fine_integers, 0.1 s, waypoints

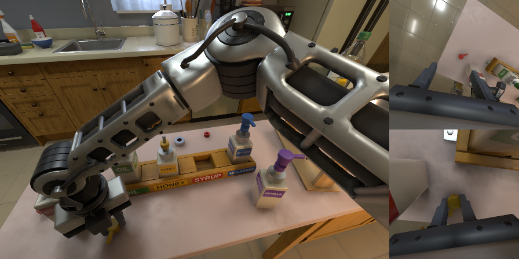R 301 134 23, 0 0 -100, 35 -94 0, 26. L 400 360 254, 0 0 -100, 26 -97 0, 72. Base. Camera 123 -18 424, 75 -16 -64, -21 -98 0
30109,13389,2312,30877,5595,39,2611,39971,36041,25413,-31152,-4048,-12,7174,0,0,0

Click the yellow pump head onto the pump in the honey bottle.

30107,13388,3312,30930,5500,61,1787,39994,36015,25456,-31153,-4048,-13,7174,-3,-4,3
